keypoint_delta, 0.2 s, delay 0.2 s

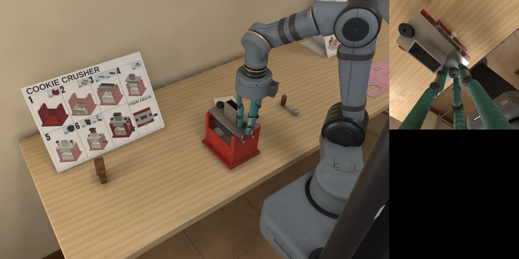R 161 709 807, -1 100 1, 85 0 52, 32. Base. Camera 872, -1 67 74, 100 1 0

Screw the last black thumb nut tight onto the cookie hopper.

R500500500507500504491500496 B500500500
